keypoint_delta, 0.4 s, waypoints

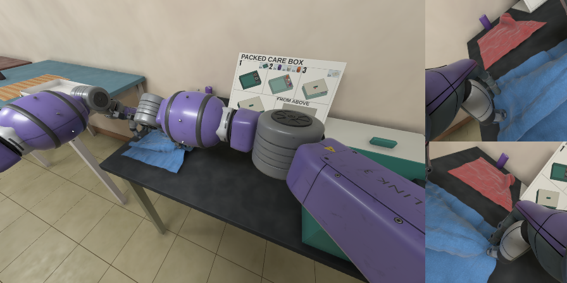R -113 388 418, 0 100 0, 40 0 92, 0, tips 16 32 124, 23 45 124, 4 46 125, -12 47 122. L -278 393 486, 1 100 0, -40 1 -91, 30, tips 15 -24 124, 21 -70 126, 4 -70 125, -12 -70 122. Base. Head 0 42. Camera 442, 0 67 74, 100 0 0

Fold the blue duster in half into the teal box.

R500501499500500501500499501t501518494i497492496m500496497r500501500 L497529484493500496496501504t500499500i500499500m500500500 B500500500 E500499
